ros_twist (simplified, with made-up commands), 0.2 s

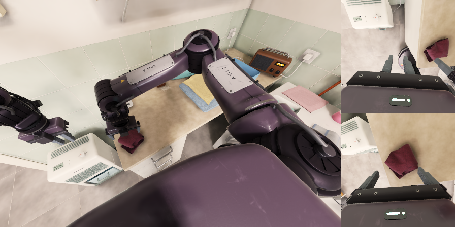R 437 46 974, 14 12 -98, -9 -99 -14, 110. L 480 262 1041, 0 0 -100, -9 -100 0, 28. Base. Camera 120 -33 1491, 51 -27 -82, -47 -88 0

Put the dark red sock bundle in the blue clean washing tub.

right_twist: {linear: {x: -0.001, y: -0.020, z: 0.027}, angular: {x: -0.14, y: 0.25, z: -1.59}}
right_gripper: {position: 0.110}
left_twist: {linear: {x: 0.000, y: 0.000, z: 0.000}, angular: {x: 0.00, y: 0.00, z: 0.00}}
left_gripper: {position: 0.028}
cmd_vel: {linear: {x: 0.000, y: 0.000}, angular: {z: 0.00}}
